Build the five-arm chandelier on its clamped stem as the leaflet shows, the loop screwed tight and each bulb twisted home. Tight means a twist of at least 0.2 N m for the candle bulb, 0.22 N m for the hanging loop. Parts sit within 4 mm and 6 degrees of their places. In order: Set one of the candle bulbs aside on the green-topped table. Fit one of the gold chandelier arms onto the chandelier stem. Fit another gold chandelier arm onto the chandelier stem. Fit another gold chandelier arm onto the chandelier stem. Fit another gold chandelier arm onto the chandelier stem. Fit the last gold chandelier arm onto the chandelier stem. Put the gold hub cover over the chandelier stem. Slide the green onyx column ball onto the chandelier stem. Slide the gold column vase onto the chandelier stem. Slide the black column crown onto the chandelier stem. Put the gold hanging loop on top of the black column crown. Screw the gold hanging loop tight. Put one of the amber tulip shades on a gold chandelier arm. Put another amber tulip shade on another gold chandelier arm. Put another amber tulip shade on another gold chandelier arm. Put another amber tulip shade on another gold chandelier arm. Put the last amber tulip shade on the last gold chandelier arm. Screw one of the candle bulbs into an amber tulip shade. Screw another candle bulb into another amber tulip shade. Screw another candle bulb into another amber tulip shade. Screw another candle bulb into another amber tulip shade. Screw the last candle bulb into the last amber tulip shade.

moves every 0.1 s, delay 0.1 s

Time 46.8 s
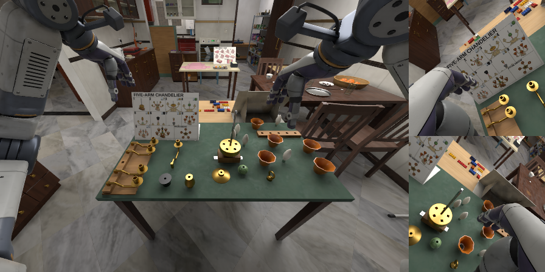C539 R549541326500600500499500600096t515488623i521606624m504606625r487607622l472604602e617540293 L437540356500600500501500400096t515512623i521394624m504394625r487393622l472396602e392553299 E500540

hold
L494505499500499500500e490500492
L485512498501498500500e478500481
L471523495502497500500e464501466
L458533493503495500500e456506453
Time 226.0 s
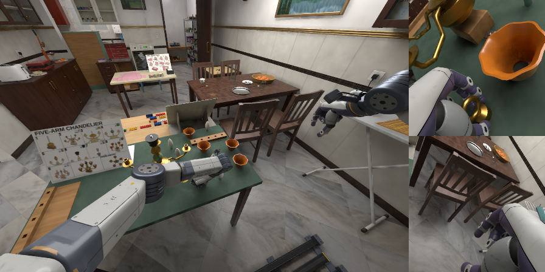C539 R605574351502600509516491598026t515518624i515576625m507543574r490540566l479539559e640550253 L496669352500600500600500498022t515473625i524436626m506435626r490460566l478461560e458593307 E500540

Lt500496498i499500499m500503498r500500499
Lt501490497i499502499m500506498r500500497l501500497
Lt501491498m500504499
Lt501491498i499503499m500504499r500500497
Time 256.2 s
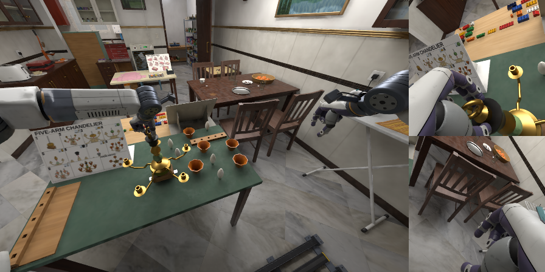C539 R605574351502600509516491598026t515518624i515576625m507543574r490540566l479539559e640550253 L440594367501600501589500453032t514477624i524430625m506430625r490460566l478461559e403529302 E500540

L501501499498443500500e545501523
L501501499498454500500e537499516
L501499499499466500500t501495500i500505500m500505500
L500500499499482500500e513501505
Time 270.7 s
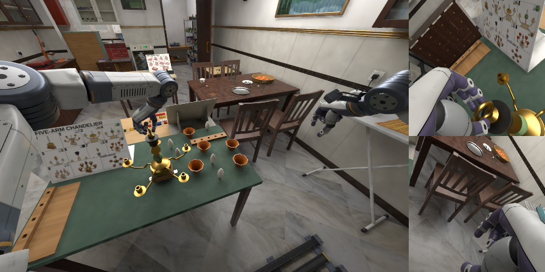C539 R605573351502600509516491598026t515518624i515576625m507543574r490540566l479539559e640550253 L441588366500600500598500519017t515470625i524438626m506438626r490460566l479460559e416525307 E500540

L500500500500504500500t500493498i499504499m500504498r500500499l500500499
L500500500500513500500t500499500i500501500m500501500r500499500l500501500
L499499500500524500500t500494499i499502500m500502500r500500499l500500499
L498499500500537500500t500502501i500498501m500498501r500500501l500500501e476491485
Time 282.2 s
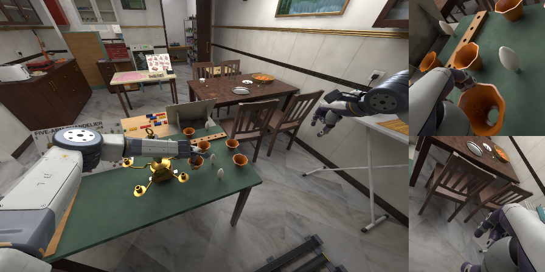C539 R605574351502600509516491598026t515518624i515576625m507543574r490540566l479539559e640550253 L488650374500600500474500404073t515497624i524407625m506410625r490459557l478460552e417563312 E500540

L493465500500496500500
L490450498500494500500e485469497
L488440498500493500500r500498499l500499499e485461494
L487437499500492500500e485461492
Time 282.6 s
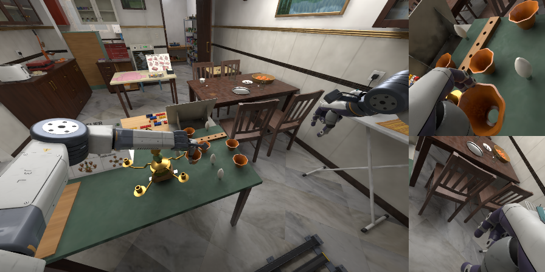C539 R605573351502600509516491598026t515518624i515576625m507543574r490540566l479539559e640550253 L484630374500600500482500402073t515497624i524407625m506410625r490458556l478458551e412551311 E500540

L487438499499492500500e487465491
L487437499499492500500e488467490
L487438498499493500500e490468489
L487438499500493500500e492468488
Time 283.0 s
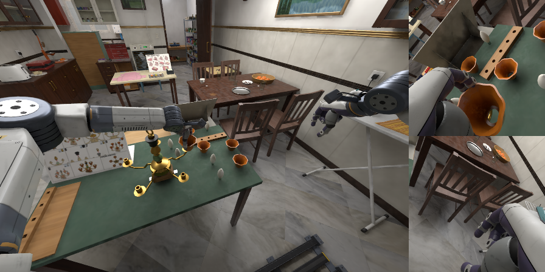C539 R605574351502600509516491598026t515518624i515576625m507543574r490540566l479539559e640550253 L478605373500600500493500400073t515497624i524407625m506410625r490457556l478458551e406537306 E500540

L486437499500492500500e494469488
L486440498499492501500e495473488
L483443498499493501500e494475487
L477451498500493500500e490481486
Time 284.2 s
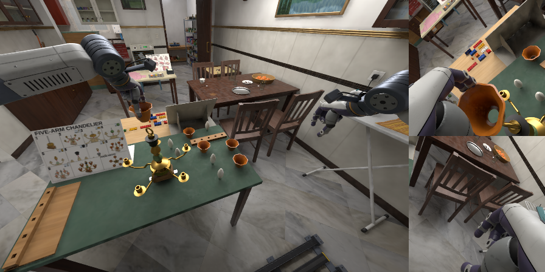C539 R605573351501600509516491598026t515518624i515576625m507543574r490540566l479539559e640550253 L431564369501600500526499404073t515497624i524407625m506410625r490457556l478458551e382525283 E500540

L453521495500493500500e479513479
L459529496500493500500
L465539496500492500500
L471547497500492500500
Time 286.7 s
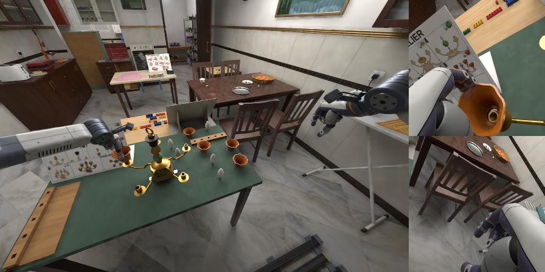C539 R605573351502600509516491598026t515518624i515576625m507543574r490540566l479539559e640550253 L398623365504600495553494416073t515497624i524407625m506411625r490457556l478458551e372548276 E500540

hold
hold
hold
L500503500
L500507500
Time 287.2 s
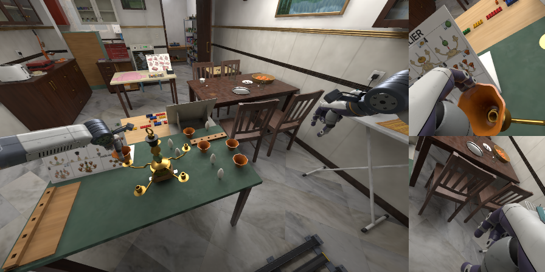C539 R605573351502600509516491598026t515518624i515576625m507543574r490540566l479539559e640550253 L398623365504600495553494416073t514497624i524407625m506410625r490457556l478458551e372548276 E500540

L500512500
L500514500
L500511499e502499503
L500507499t501489500i498509501e502499503
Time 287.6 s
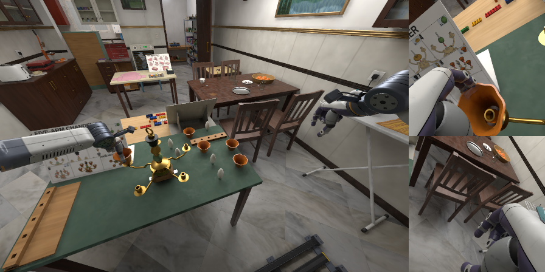C539 R605573351502600509516491598026t515518624i515576625m507543574r490540566l479539559e640550253 L398628365504600495553494416073t514497624i524407625m506410625r490457556l478458551e373549277 E500540

L500502500t500496500i499503500m500501500
Lt500501500i500499500m500499500
L500501500t500503500i500497500m500496500
Lt500505500i500495500m500494500
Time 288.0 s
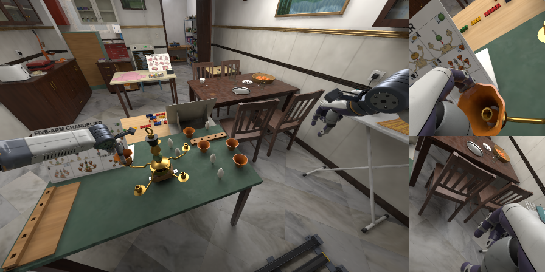C539 R605573351502600509516491598026t515518624i515576625m507543574r490540566l479539559e640550253 L398629365504600495553494416076t514499624i524406625m506410625r490457556l478458551e373549277 E500540

Lt501505500i500495500m500493500r500502504l501502503
Li500498500r500501503l501503504
Lt501501501i500501501r500502507l500501504
Lr500501504l500501502
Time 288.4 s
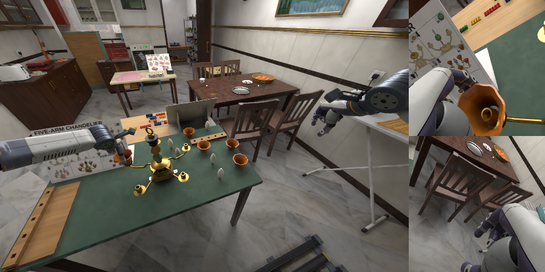C539 R605573351502600509516491598026t515518624i515576625m507543574r490540566l479539559e640550253 L398629365504600495553494416088t515504624i524401625m506403625r490458558l478460553e373549277 E500540

Lt500499500r500500504l500500502
Lt500499500r500500502
Lr500500502l501500502
Lr500500502
Lr500500502l500500502
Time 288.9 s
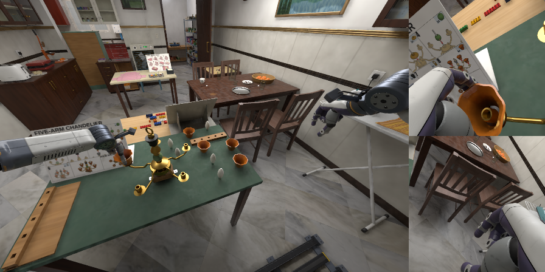C539 R605573351502600509516491598026t515518624i515576625m507543574r490540566l479539559e640550253 L398629365504600495553494416086t515504624i524403626m506402625r490459565l479461558e373549277 E500540

Rt500497501i500504501m499500504 Lr500501501l500500502
Rt500488502i503514502m499505523
Rt500478500i505524500m498527543
Rt500475498i506523498m499552543
Rt500482497i506515497m498555525
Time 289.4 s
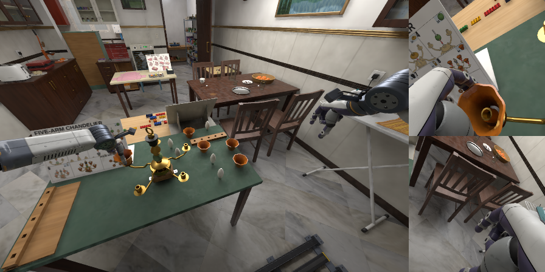C539 R605573351502600509516491598060t515501626i519595627m504558611r490540566l479539559e640550253 L398629365504600495553494416086t515504624i524403626m506402625r490460566l478461559e373549277 E500540

Rm503533506
Rm502516500
hold
hold
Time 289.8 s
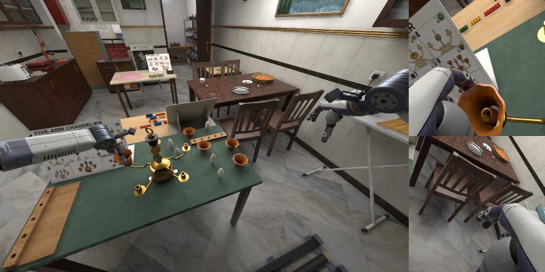C539 R605573351502600509516491598096t515488623i524605624m506604625r490540566l479539559e640550253 L398629365504600495553494416086t515504624i524403626m506402625r490460566l478461559e373549277 E500540

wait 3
R499501501 Lt500502500i500499500m500499501
R495508504 L500499500t500507499i500495500m500493501
R488518508499498500500 Lt500506499m500494500
R480531514498496500500 L500498500i500496499
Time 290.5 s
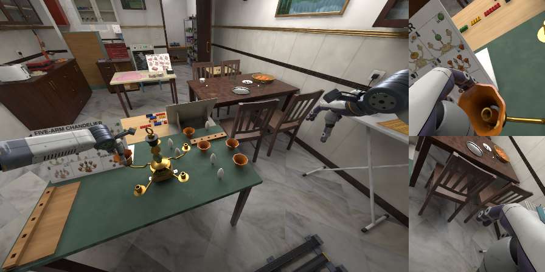C539 R604575352501600509516491598096t515488623i524606624m506606625r490540566l479539559e640550255 L398629365504600495553494416096t515509624i524398626m506398626r490460566l478461559e373549277 E500540

R474541520499495500500 L500498500
R471546521499495500500 L500497501
R470547521499495500500e490507528 L499495501
R470546521499495500500e488508529 L498485499
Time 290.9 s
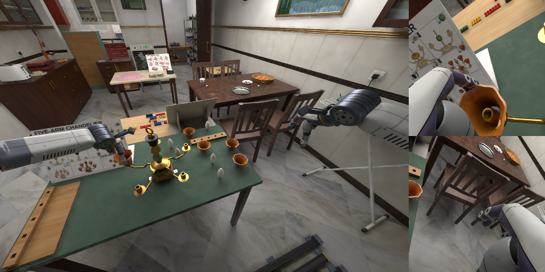C539 R593592360501600507509493599096t515488623i524606624m506606625r490540566l479539559e637553265 L398628365504600495553494416096t515510624i524399626m506396625r490460566l478461559e373548277 E500540

R469546521499494500500e485510532 L495473496
R470546521499494500500e483513532 L487464486501500501500
R471546521499495500500e483515529 L477460476502500501500
R471545520499495501500e480516530 L472460469503501502500
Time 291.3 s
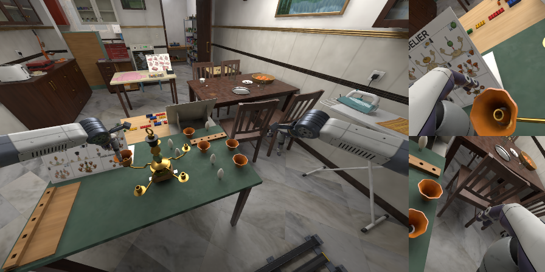C539 R580613369501600504500496600096t515488623i524606624m506606625r490540566l479539559e629559278 L394616361503600496553495416096t515510624i524399626m506396625r490460566l478461559e368545267 E500540

R470545520499495500500 L470460466503501502500
R470546521499494500500 L470459465503501502500
R470546522499494500500 L470459466503501502500
R470546522499495500500 L471460466502501502500
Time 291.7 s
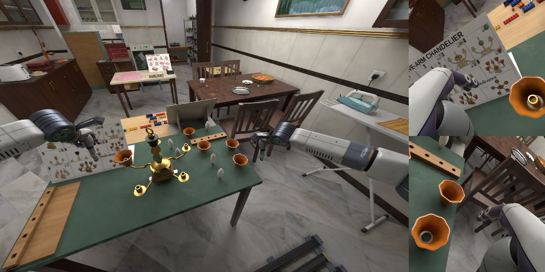C539 R569629377500600502493498600096t515488623i524606624m506606625r490540566l479539559e622565288 L383601349501600501552500415096t515510624i524399626m506396625r490460566l478461559e362548251 E500540

R471544520499495500500 L470460466502501502500
R478535516499496500500e473515519 L470460466503501502500
R484524511500497500500 L471461467503500502500
R492511506 L477468473502500502500
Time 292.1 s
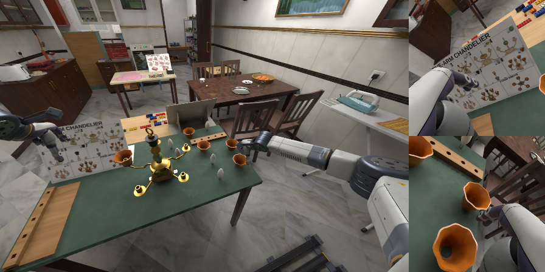C539 R557649385500600499486501599096t515488623i524606624m506606625r490540566l479539559e608574299 L369582333497600506551507414096t515510624i524399626m506396625r490460566l478461559e360557230 E500540

L484478481
R501500501 L492489491
hold
L499500501500500500500
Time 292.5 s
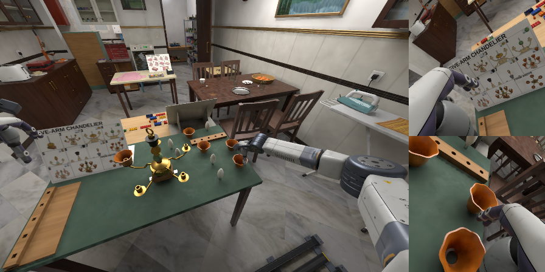C539 R555651386500600500485500599096t515488623i524606624m506606625r490540566l479539559e607575300 L363574327496600507551508414096t515510624i524399626m506396625r490460566l478461559e360559227 E500540

hold
hold
hold
L501500500
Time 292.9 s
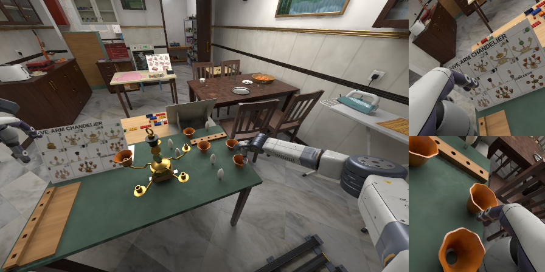C539 R555651386500600500485500599096t515488623i524606624m506606625r490540566l479539559e607575299 L363574327496600507551509414096t515510624i524399626m506396625r490460566l478461559e360559226 E500540

hold
hold
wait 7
R500502500
R500512499
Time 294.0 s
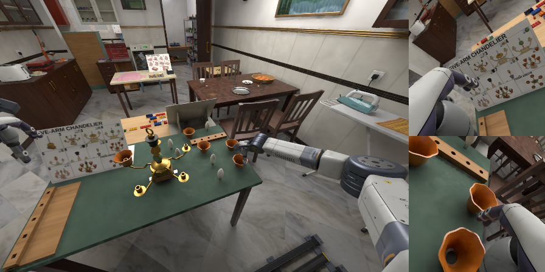C539 R555651386500600500485500599096t515488623i524606624m506606625r490540566l479539559e607575299 L363574327496600507551508414096t515510624i524399626m506396625r490460566l478461559e360559226 E500540

R500521498
R500521498
R499514500
R499508500
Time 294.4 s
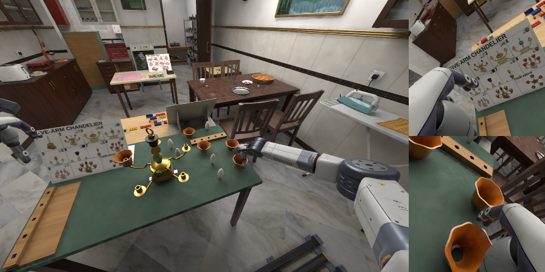C539 R555658386500600500485500599096t515488623i524606624m506606625r490540566l479539559e605579299 L363574327496600507551508414096t515510624i524399626m506396625r490460566l478461559e360559226 E500540

hold
hold
Rt500510502i500492502m500494500
Rt500517502i500484502m500488500
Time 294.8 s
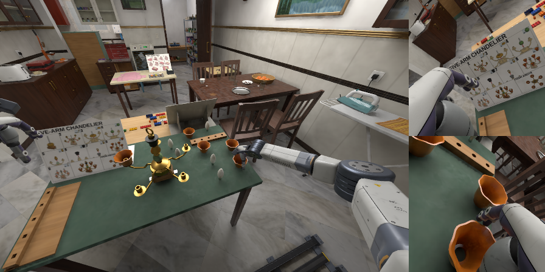C539 R555659386500600500485500599096t515488623i524605624m506606625r490540566l479539559e605580299 L363574327496600507551509414096t515510624i524399626m506396625r490460566l478461559e360559226 E500540

Rt500515501i500485501m500488500
Rt500507500i500493500m500488500
Rt500497500i500504500m500488500
Rt501504500i500498500m501500500
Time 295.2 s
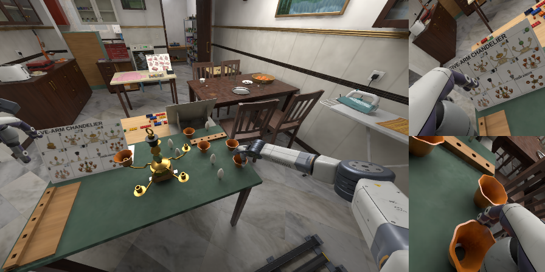C539 R555659386500600500485500599078t515498624i524595625m506589625r490540566l479539559e605580299 L363574327496600507551508414096t515510624i524399626m506396625r490460566l478461559e360559226 E500540

Rt501511501i499494501m500502500r500500498l500500499
R500497500t500518501i499491501m500500499r500500497l500500497
R500494500t500517501i499491501m500496500r500500497l501500497
R500486500i499489500m500495499r500500497
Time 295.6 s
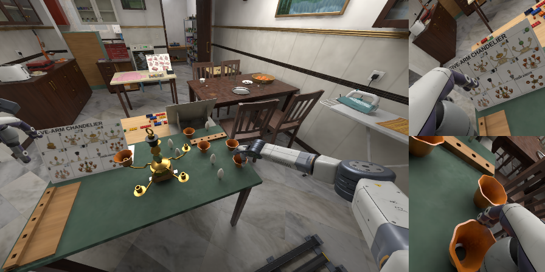C539 R555658386500600500485500599075t514503625i524595625m506590625r490540563l479539557e605579299 L363574327496600507551508414096t515510624i524399626m506396625r490460566l478461559e360559226 E500540

R500481500t501514500m500495500r500500497l501501497
R500481500r500500497
R500486500r500500497l500500498
R501492500r500500497l500500498
